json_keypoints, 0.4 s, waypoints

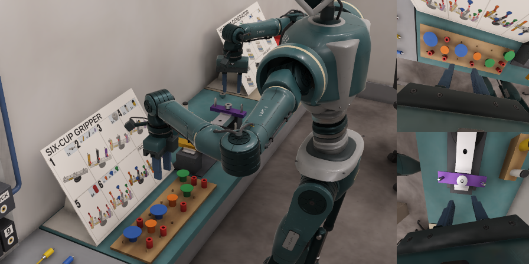R 390 -176 147, -1 2 -100, 94 33 -1, 39. L 324 420 171, 0 0 -100, 2 -100 0, 40. Base. Camera -351 1486 1027, 40 -76 -50, -88 -47 0
{"right": {"points": [391.1, -178.0, 266.7, 361.5, -185.3, 146.9, 417.7, -165.9, 146.6]}, "left": {"points": [324.2, 420.6, 290.7, 324.3, 390.4, 170.7, 323.0, 450.2, 170.6]}, "base": [0.0, 0.0, 0.000]}

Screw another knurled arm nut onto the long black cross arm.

{"right": {"points": [418.7, -245.5, 237.7, 396.5, -268.9, 118.3, 421.4, -214.9, 117.9]}}
